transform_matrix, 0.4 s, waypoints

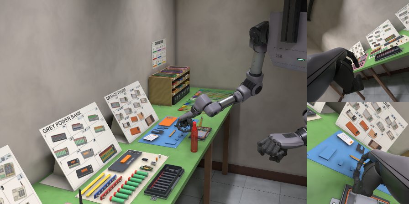R 334 -476 35, 0 0 -100, 52 -85 0, 10, tips 15 28 108, 22 62 110, 5 44 64, -12 41 57, -27 38 52. L 428 230 203, 45 -22 -87, -78 36 -50, 10, tips 16 -29 108, 22 -64 110, 5 -43 74, -11 -40 66, -27 -37 59. Base. Camera 1262 996 758, -42 -86 -30, -89 45 -2
right matrix: 0.854 0.521 0.004 0.334 0.521 -0.854 -0.002 -0.476 0.003 0.004 -1.000 0.035; gripper: 0.010; thumb: 0.015 0.028 0.108; index: 0.022 0.062 0.110; middle: 0.005 0.044 0.064; ring: -0.012 0.041 0.057; little: -0.027 0.038 0.052
left matrix: -0.422 -0.785 0.453 0.428 -0.906 0.363 -0.215 0.230 0.004 -0.502 -0.865 0.203; gripper: 0.010; thumb: 0.016 -0.029 0.108; index: 0.022 -0.064 0.110; middle: 0.005 -0.043 0.074; ring: -0.011 -0.040 0.066; little: -0.027 -0.037 0.059
base: 0.000 0.000 0.000

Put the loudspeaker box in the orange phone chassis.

right matrix: 0.858 0.514 -0.001 0.290 0.514 -0.858 0.004 -0.443 0.001 -0.004 -1.000 0.026; gripper: 0.000; thumb: 0.016 0.034 0.106; index: 0.022 0.057 0.107; middle: 0.005 0.045 0.063; ring: -0.012 0.042 0.056; little: -0.028 0.040 0.051
left matrix: -0.422 -0.785 0.453 0.428 -0.907 0.364 -0.214 0.230 0.003 -0.501 -0.865 0.203; gripper: 0.011; thumb: 0.015 -0.028 0.108; index: 0.023 -0.064 0.110; ring: -0.012 -0.040 0.065; little: -0.027 -0.038 0.059
